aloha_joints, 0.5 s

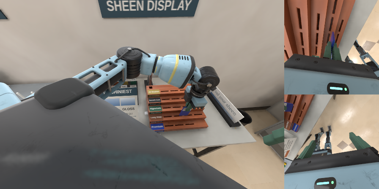R joints 114 56 -80 126 -68 103 -107, 317 -235 344, 0 0 -100, 1 -100 0, 110. L joints 98 9 -98 79 -88 83 18, 470 0 153, -1 1 -100, -79 -61 0, 5. Torso joints 515. Base. Head 33 47. Camera 82 44 589, 57 38 -73, 55 -83 0
[1.707, 0.158, -1.706, 1.382, -1.541, 1.447, 0.311, 0.05, 1.997, 0.981, -1.394, 2.204, -1.188, 1.799, -1.868, 1.00, 0.515, 0.000, 0.000, 0.000, 0.585, 0.823]

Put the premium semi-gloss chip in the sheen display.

[1.633, -0.017, -1.732, 1.164, -1.583, 1.397, 0.279, 0.00, 1.997, 0.981, -1.393, 2.204, -1.188, 1.799, -1.868, 1.00, 0.515, 0.000, 0.000, 0.000, 0.584, 0.823]
